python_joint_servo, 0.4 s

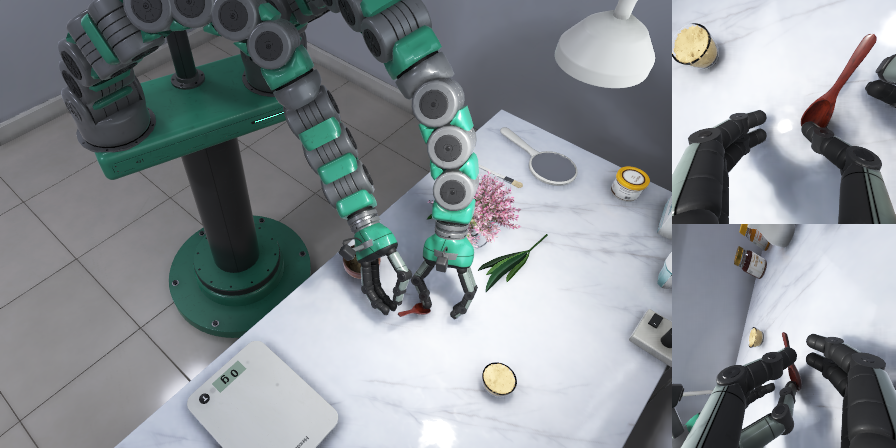R joints -19 17 -21 23 84 -9 125, 784 123 66, 88 -3 -47, -43 -45 -78, 11, tips 0 5 138, 12 32 147, -12 32 147. L joints 20 17 -12 19 56 12 -3, 814 206 25, 42 -28 -87, -77 -62 -17, 38, tips 0 28 145, 12 -27 147, -12 -27 147. Camera 1165 -220 891, -56 31 -77, 48 87 0
right.servo_j([-0.332, 0.298, -0.371, 0.394, 1.471, -0.164, 2.175])
right.gripper.move(0.011)
right.move_thumb(0.000, 0.005, 0.138)
right.move_index(0.012, 0.032, 0.147)
right.move_middle(-0.012, 0.032, 0.147)
left.servo_j([0.354, 0.304, -0.211, 0.324, 0.972, 0.211, -0.057])
left.gripper.move(0.038)
left.move_thumb(0.000, 0.028, 0.145)
left.move_index(0.012, -0.027, 0.147)
left.move_middle(-0.012, -0.027, 0.147)

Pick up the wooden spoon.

right.servo_j([-0.415, 0.314, -0.296, 0.386, 1.502, -0.200, 1.983])
right.gripper.move(0.012)
right.move_thumb(0.000, 0.004, 0.139)
left.servo_j([0.353, 0.304, -0.211, 0.324, 0.973, 0.210, -0.059])
left.gripper.move(0.040)
left.move_thumb(0.000, 0.030, 0.145)
